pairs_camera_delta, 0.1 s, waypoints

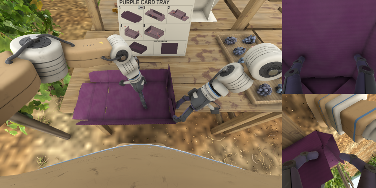R 138 77 504, -56 53 64, -36 54 -76, 49, tips 0 -33 131, 0 32 131. L 23 0 649, 32 47 82, 0 -87 50, 126, tips 0 75 146, 0 -73 147. Base. Head 0 60. Camera 579, 0 -50 -87

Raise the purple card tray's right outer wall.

R: position x=+17 y=-6 z=-5 rotation rx=-5.4 ry=+6.2 rz=+5.3 grip=+1 thumb thumb_x=+0 thumb_y=+1 thumb_z=-1 index index_x=+0 index_y=-1 index_z=-1 | L: position x=-2 y=+7 z=+10 rotation rx=-0.1 ry=-0.4 rz=+0.8 grip=-8 thumb thumb_x=+0 thumb_y=-15 thumb_z=+5 index index_x=+0 index_y=+27 index_z=+6 | base forward=+0 left=+0 turn_left=+0.0 | head pan=-0.3 tilt=-0.2
